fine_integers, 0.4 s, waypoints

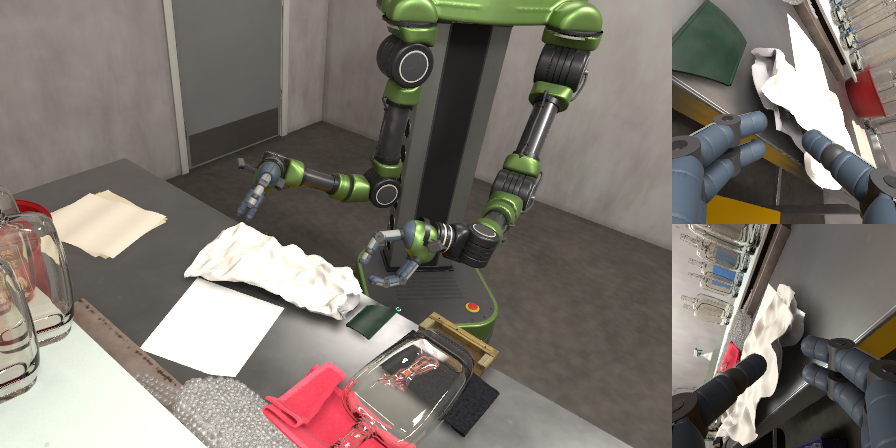R 376 -621 803, 90 -37 -23, -37 -35 -86, 25, tips 0 -22 145, 12 21 146, -12 21 146. L 607 -370 804, 33 -88 -36, -43 -47 77, 26, tips 0 22 146, 12 -21 147, -12 -21 147. Camera 1350 -570 1403, -83 13 -55, 11 99 7
37598,-62074,80281,-16136,14639,-16188,2543,0,-2172,14523,1151,2095,14648,-1152,2066,14641,60726,-37019,80418,19738,-2477,6371,2591,0,2214,14554,1151,-2085,14684,-1152,-2089,14656

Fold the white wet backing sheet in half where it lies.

38060,-61730,79648,-13999,15398,-15095,2549,0,-2181,14519,1151,2065,14646,-1151,2078,14636,60158,-37014,80090,18562,535,4713,2603,0,2221,14550,1152,-2096,14679,-1152,-2100,14651
